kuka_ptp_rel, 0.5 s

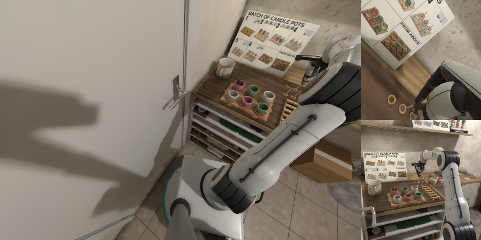R joints 32 32 72 -19 37 -17, 720 -436 84, -2 -27 -96, 92 -38 9, 0, tips 21 55 177, 23 76 179, 9 62 105, -14 57 93, -30 55 84. Torso joints 377. Camera 8 169 578, 50 11 -86, 21 -98 0

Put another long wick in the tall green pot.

PTP_REL {A1 -3.80, A2 -10.58, A3 7.05, A4 -4.85, A5 4.94, A6 3.87}
SET_little({little_x 0.0, little_y 0.0, little_z -1.1})
